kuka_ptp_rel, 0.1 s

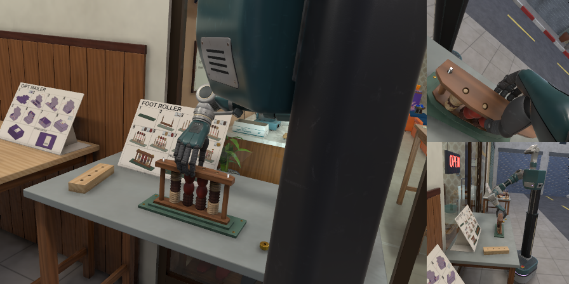R joints 48 24 -60 75 86 -91 -95, 473 -35 158, 2 -2 -100, -72 69 -3, 51, tips 15 13 125, 21 79 126, 4 79 125, -13 78 122, -27 74 109. Torso joints 885. Base. Camera -362 271 504, 88 -38 -28, -36 -93 9

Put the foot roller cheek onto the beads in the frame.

GRIP(66.5)
SET_thumb({thumb_x 0.0, thumb_y -1.5, thumb_z 0.0})
SET_index({index_x 0.0, index_y 2.0, index_z 0.0})
SET_middle({middle_x 0.0, middle_y 2.0, middle_z 0.0})
SET_ring({ring_x 0.0, ring_y 2.0, ring_z -1.0})
SET_little({little_x 0.0, little_y 3.2, little_z 0.0})
